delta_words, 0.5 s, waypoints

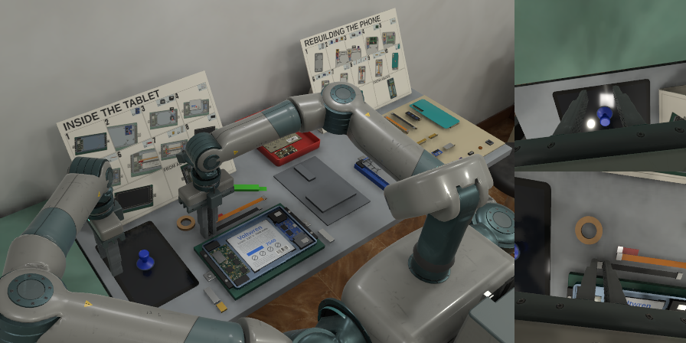R -94 1008 903, 0 100 0, 81 0 59, 13. L -303 953 756, 0 100 -1, -59 1 81, 50. Camera 1022, 2 66 75, 100 -3 0

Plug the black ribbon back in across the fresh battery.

R down 1 tipaway 0 close 6 L right 0 tipaway 0
